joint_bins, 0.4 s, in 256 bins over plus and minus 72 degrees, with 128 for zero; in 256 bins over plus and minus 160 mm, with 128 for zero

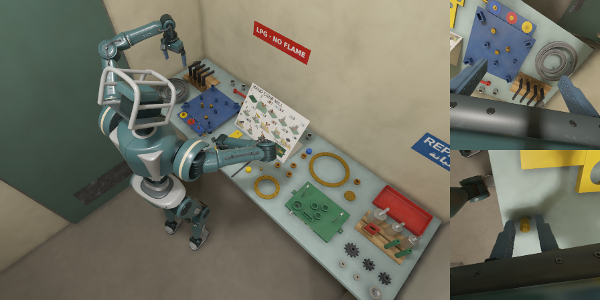R joints 84 48 -125 124 -119 61 2, 310 -191 858, 1 0 -100, 99 -11 1, 32. L joints 135 31 -119 74 -54 98 -145, 503 221 1286, 0 0 -100, 0 100 0, 110. Torso joints 478. Base. Camera -346 -629 2153, 47 30 -83, 52 -85 -2

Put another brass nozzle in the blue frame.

128 128 128 128 128 128 128 23 128 128 128 128 128 128 128 255 128 128 128 128
